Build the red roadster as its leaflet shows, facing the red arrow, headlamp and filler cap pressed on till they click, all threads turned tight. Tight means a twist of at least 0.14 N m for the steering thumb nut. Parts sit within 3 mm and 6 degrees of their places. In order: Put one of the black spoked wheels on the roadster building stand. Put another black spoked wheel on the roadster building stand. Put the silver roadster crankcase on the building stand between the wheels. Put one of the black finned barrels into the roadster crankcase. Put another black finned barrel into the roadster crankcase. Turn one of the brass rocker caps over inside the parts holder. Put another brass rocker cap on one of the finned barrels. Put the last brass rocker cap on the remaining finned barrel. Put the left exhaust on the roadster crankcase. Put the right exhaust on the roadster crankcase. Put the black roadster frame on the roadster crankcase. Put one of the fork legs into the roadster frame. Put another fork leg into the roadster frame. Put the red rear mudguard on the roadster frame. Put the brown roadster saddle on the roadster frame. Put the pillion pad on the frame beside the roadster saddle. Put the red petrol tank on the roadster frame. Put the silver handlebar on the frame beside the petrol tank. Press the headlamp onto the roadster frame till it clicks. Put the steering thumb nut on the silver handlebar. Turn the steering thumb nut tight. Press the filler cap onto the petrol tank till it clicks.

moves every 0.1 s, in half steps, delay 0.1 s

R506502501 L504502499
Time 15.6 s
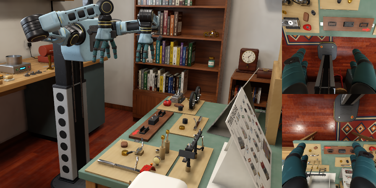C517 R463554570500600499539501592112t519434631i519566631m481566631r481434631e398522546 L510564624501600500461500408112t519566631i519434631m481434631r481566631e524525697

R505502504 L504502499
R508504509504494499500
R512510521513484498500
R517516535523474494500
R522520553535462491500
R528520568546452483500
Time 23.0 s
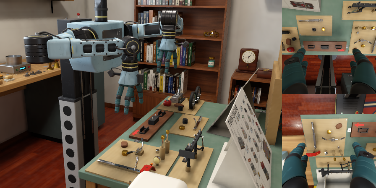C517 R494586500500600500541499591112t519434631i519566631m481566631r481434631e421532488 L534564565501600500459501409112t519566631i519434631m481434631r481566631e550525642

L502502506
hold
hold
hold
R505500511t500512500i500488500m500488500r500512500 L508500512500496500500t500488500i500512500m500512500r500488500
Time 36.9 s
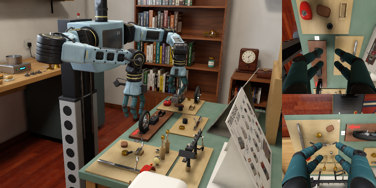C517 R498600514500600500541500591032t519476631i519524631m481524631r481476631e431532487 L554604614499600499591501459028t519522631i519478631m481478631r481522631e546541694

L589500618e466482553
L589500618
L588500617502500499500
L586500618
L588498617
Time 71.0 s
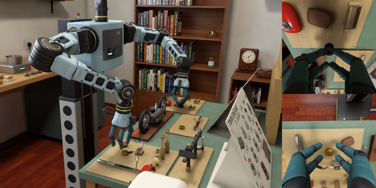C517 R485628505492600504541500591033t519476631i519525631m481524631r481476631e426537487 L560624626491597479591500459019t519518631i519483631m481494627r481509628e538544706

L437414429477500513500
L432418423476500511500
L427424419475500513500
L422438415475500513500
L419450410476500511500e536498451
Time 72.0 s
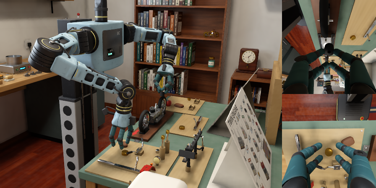C517 R485628505492600504541500591033t519476631i519525631m481524631r481476631e426537487 L532599595479586453591500459019t519518630i519483631m481495627r481508628e544543698

L477542467
L489534481
hold
hold
hold
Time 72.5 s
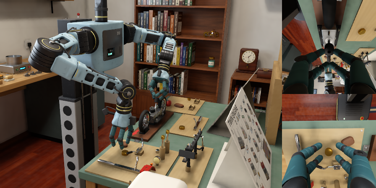C517 R485628505492600504541500591033t519476631i519525631m481524631r481476631e426537487 L525604586477583449591500459019t519518630i519483631m481495627r481508628e546548692

hold
hold
hold
L507504503
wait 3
R503516501
R503528501499500498500 L502504503
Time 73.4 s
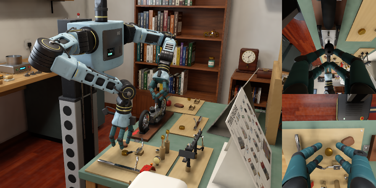C517 R485628505492600504541500591033t519476631i519525631m481524631r481476631e426537487 L525605586477582448591500459019t519518630i519483631m481495627r481508628e546548692

R503540501
R503542501 L501506502
R504538502 L503508501
R502530503e499514503 L502510499
R502520503e492514503 L501516497
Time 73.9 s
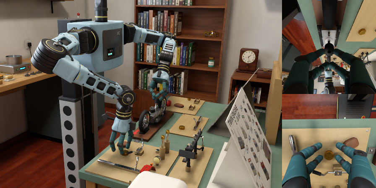C517 R485634505492600504541500591033t519476631i519525631m481524631r481476631e429538487 L525605586477582448591500459019t519518630i519483631m481495627r481508628e546548692

L499522496
L500528493
R503504501 L499530491
L499532491
L499530491
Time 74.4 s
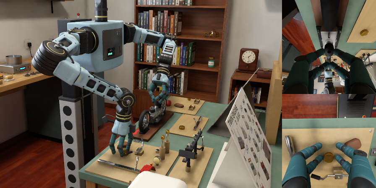C517 R485636505493600503541500591033t519476631i519525631m481524631r481476631e429540487 L524609585477582448591500459019t519518630i519483631m481495627r481508628e547550690

L500524493
L502518496
L502512499
hold
hold
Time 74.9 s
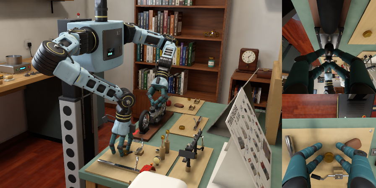C517 R485636505493600503541500591033t519476631i519525631m481525631r481476631e429540487 L523613583477582448591500459019t519518630i519483630m481495627r481508628e547552688

Rr500499500
hold
Rm500500501r500499501
Rt500504500i500495500m500496500r500504500 Lt500494499i500510497r500498500
Rm500495500 Lt500498500i500504499m500501500r500499500
Rr500505500 L503506501498502501500t500501500i500499500m500499500r500501500
Rt500504500i500495500m500495500r500505500 Lt500503500i500497500m500497500r500503500
Ri500496500m500495500r500505500 L504504502500500500500t500505499i500495500m500495500r500505500
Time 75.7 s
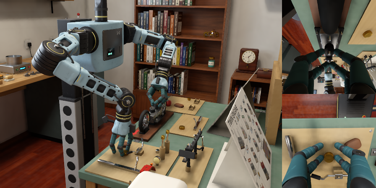C517 R485636505493600503541500591025t519479631i519521631m481522631r481478631e429540487 L523613583477582448591500459021t519519631i519482631m481494628r481509628e547552688

Rt500504500m500499500r500502500 L504504502500500500500t500507500i500493500m500487502r500511502
Rt500501500i500497499m500495499r500505499 L505500504t500504500i500496500m500486503r500512502
Rt500503499i500493498m500490497r500509497 L507488507t500501501m500488503
Rr500510497 L510474510m500492502r500507502
Rt500504499i500493498m500489497r500511497 L519466506504502499500m500495501
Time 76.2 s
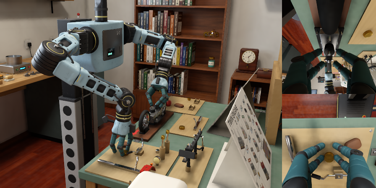C517 R485636505493600503541500591016t519483630i519515630m481520631r481480631e429540487 L523613583477582448591500459033t519525631i519476631m481481630r481520630e547552689

R502502503m500489497 L529468497508504497500
R502486503 L552476476517510493500
R505466507 L567486456525514487500e538472393
R510448518502498499500 L581496442530518484500
R515436533503496498500 L583510438534520482500
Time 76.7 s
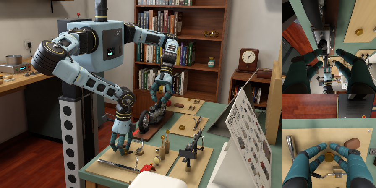C517 R485634505493600503541500591006t519487629i519509628m481519631r481480631e428539487 L530607582477586455589500455032t519524631i519476631m481476631r481524631e549548684

R526430560508492494500 L582526439534520479500
R535424583513490494500 L577542442535520476500
R542422600516486491500 L573558445533520475500
R546422609518486490500 L569568448533520475500
R549426614518484488500 L555574457526516477500
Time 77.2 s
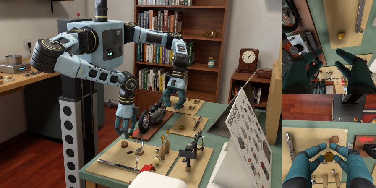C517 R490620516496600508537494593005t519487629i519509628m481519631r481480631e428537487 L545612570485597479582501443032t519524631i519476631m481476631r481524631e553546659

R552432617519486489500e538484496 L542574469519512482500
R553440623521486488500t500497502i500507503m500496500r500504500e551482496 L525568483
R556450627519486489500r500505500e563482500 L515560494
R556464631519486489500i500507502m500495499e573488503 L507542500
R557476633520486491500m500494499r500507499e583494511 L504526502
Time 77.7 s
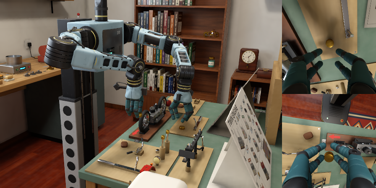C517 R499606539503598520526480594011t519485631i519513630m481520632r481480632e441534486 L553625564493600493578501437032t519524631i519476631m481476631r481524631e550549643

R557486633520486491500m500493498r500507498e587498518
R557496628520486491500m500498500r500502499
R550510611516488491500m500501500r500499500
R541524591514492493500
R530536564
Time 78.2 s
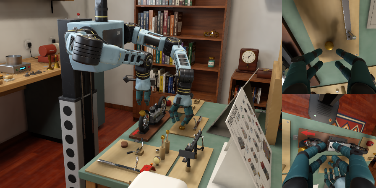C517 R509603562506595530517469594016t519484631i519516631m481514631r481486631e462533491 L553628564494600493578500437032t519524631i519476631m481476631r481524631e549551643

R521544544
R513536525
hold
hold
hold
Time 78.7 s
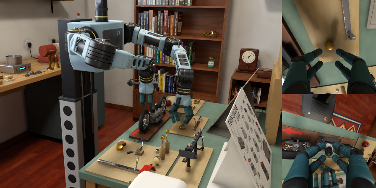C517 R513609573507593535513464592016t519484631i519516631m481516631r481485631e470537495 L553628564495600493578500437032t519524631i519476631m481476631r481524631e549551643

R504504502
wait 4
R502504503 L501502502
hold
hold
hold
R503484501t500494500i500505500m500506500r500494500
R501466497t500491500i500508500m500509500r500491500
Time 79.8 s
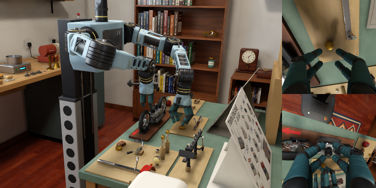C517 R513609573507593535513464592016t519484631i519516631m481516631r481484631e470538495 L553628564495600493578500437032t519524631i519476631m481476631r481524631e549551643

R498444489498504501500m500508500
R492428478496510501500e447458476
R484412463494518502500
R476396448491524501500
R470388436489530502500
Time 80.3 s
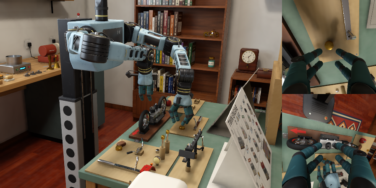C517 R512596569510594533519466592032t519475631i519524631m481525631r481476631e466532493 L553628564494600493578500437032t519524631i519476631m481476631r481524631e549550643

R466386426488532504500
R460396414486534505500
R456410401486536505500
R451432390487536506500
R447450381487538506500
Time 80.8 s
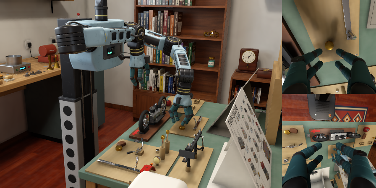C517 R504575552515596523540473588033t519475631i519524631m481525631r481476631e447524488 L553628564494600493578500437032t519524631i519476631m481476631r481524631e549550642

R443470374488536508500
R442486370487536509500
R442506370487536509500e357558528
R443524372487538509500e368560538
R448554383485542510500e383558542
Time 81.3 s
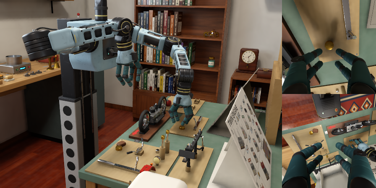C517 R492570527516598512561481577033t519475631i519524631m481525631r481476631e422529488 L553628564495600493578500437032t519524631i519476631m481476631r481524631e549550643

R455580400486544512500e405546541
R467610428485544513500e431534533
R480630453487542514500
R490644475489538512500
R498650489488536511500
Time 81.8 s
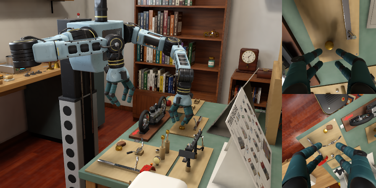C517 R485588510511599501581491558033t519475631i519524631m481525631r481476631e407537493 L553628564495600493578500437032t519524631i519476631m481476631r481524631e549551643

R501652497490534510500
R501648502490532510500
R501632504493526507500
R501614504493518505500
R501594504497510502500
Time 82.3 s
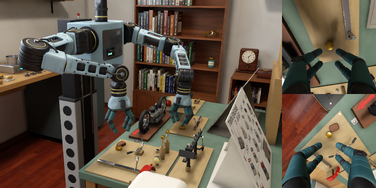C517 R484616508503600493592500539033t519475631i519524631m481525631r481476631e415537490 L553628564495600493578500437032t519524631i519476631m481476631r481524631e549551643

R502576503
R502550503500502500500
hold
hold
hold
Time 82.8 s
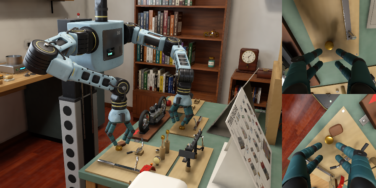C517 R484627509502600492593501536033t519475631i519524631m481525631r481476631e421539488 L553628564495600493578500437032t519524631i519476631m481476631r481524631e549551643

hold
R504516502499500498500
R506530501
R503542501
R503544501
R503538501
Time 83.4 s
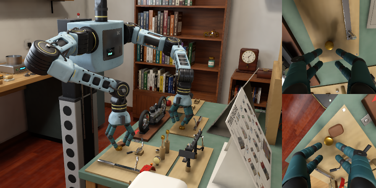C517 R484631509503600492593500536033t519475631i519524631m481525631r481476631e423540488 L553628564495600493578500437032t519524631i519476631m481476631r481524631e549551643

R502532503
hold
R502512503
hold
hold
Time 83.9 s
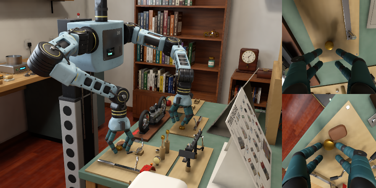C517 R484636508503600492593500536033t519476631i519524631m481525631r481476631e425541488 L553628564495600493578500437032t519524631i519476631m481476631r481524631e549551643

R504506502500502500500t500505500i500496500m500495500r500505500
hold
Ri500496500m500495500r500505500
R504506502500498500500t500505500i500496500m500495500r500505500
R504506502500500500500t500505500i500495500m500496500r500504500
Rt500506500i500501500
